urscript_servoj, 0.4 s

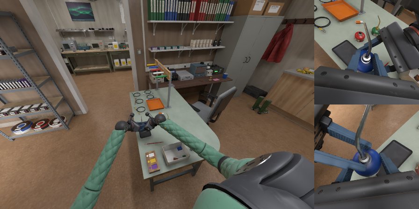R joints 11 34 -22 110 -128 59 -19, 742 -199 153, 51 55 -67, 73 -68 -1, 69. L joints 24 7 -40 100 41 -61 -22, 742 -196 191, 34 -75 -57, -91 -42 0, 33. Torso joints 884. Camera 140 -43 857, 72 -35 -60, -44 -90 0
servoj([0.1992, 0.5978, -0.3793, 1.9248, -2.2325, 1.0267, -0.3339]) # right
rq_move(96) # right
servoj([0.4218, 0.1231, -0.6972, 1.7370, 0.7237, -1.0578, -0.3816]) # left
rq_move(178) # left
set_torso([0.884])

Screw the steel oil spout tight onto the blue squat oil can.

servoj([0.1764, 0.5684, -0.3634, 1.9476, -2.3456, 1.0274, -0.2267]) # right
rq_move(118) # right
servoj([0.3931, 0.0994, -0.6860, 1.7567, 0.6065, -1.0511, -0.2886]) # left
